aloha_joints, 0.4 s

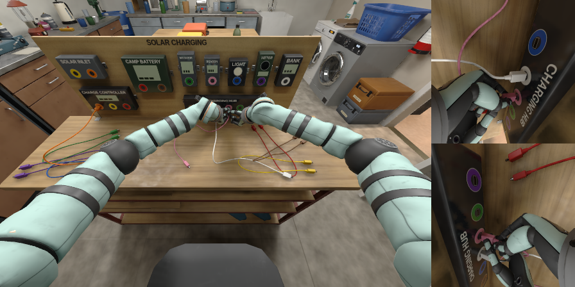R joints 70 43 -62 82 75 -50 -159, 669 -65 86, 71 70 -13, 0 -18 -98, 0, tips 13 31 105, 13 47 106, 6 37 62. L joints 73 20 -55 64 -145 52 9, 690 -58 88, 80 -60 -6, 8 0 100, 0, tips 12 -32 104, 14 -50 105, 5 -38 52. Torso joints 242. Base. Head 0 42. Camera 142 -1 503, 64 0 -76, 0 -100 0
[1.274, 0.343, -0.964, 1.111, -2.531, 0.907, 0.153, 0.00, 0.012, -0.032, 0.104, 0.014, -0.050, 0.105, 0.005, -0.038, 0.052, 1.229, 0.746, -1.087, 1.425, 1.304, -0.870, -2.772, 0.00, 0.013, 0.031, 0.105, 0.013, 0.047, 0.106, 0.006, 0.037, 0.062, 0.242, 0.000, 0.000, 0.000, 0.001, 0.741]

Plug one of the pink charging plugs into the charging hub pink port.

[1.281, 0.334, -0.962, 1.087, -2.519, 0.899, 0.140, 0.00, 0.016, -0.057, 0.092, 0.018, -0.024, 0.093, 0.005, -0.038, 0.052, 1.235, 0.736, -1.087, 1.400, 1.319, -0.865, -2.793, 0.00, 0.013, 0.042, 0.101, 0.016, 0.032, 0.101, 0.006, 0.037, 0.060, 0.242, 0.000, 0.000, 0.000, 0.000, 0.741]
